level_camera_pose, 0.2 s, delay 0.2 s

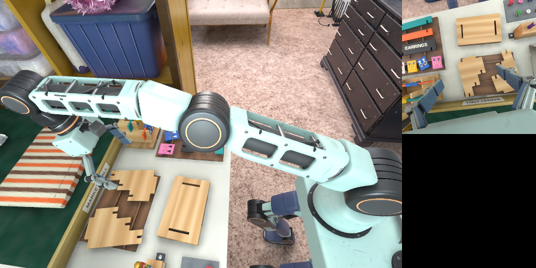R -269 490 303, 31 95 -1, -3 0 -100, 138. Base. Camera 642, -5 77 63, 100 7 0
R433622326531595499497500400138 B500500500

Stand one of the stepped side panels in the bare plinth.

R432635325531595499497500400123
